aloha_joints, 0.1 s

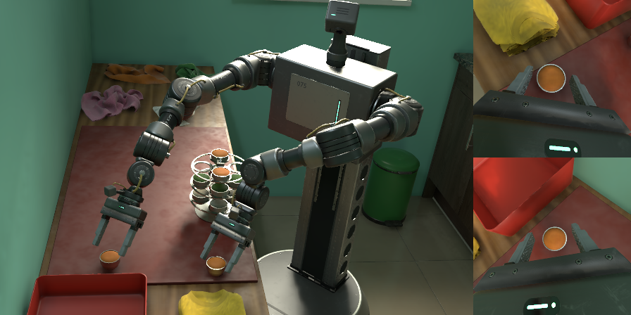R joints 91 9 -118 41 -31 0 -59, 857 -167 75, 69 15 -71, 21 -98 0, 73. L joints 99 1 -125 86 -54 -34 -3, 681 60 45, 71 2 -70, 3 -100 0, 73. Torso joints 661. Base. Camera 1662 794 1083, -71 -50 -50, -61 79 8
[1.734, 0.024, -2.180, 1.507, -0.935, -0.590, -0.053, 0.66, 1.583, 0.154, -2.056, 0.714, -0.546, -0.005, -1.033, 0.67, 0.661, 0.000, 0.000, 0.000]

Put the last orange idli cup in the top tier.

[1.735, 0.024, -2.179, 1.507, -0.936, -0.589, -0.053, 0.39, 1.583, 0.154, -2.056, 0.714, -0.546, -0.005, -1.033, 0.67, 0.661, 0.000, 0.000, 0.001]
